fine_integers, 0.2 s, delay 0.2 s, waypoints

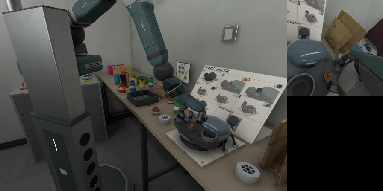R 32 -586 109, 9 -3 -100, -20 -98 1, 7, tips 17 30 106, 18 61 108, 7 44 65. Base. Camera -492 -613 420, 85 38 -36, 40 -92 -3
3191,-58639,10873,31048,-3165,1431,675,1737,3045,10634,1815,6077,10764,659,4364,6502,0,0,0

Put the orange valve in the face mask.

3265,-58686,11338,31157,-2900,1274,712,1737,3124,10629,1772,6183,10777,658,4373,7102,7,0,2
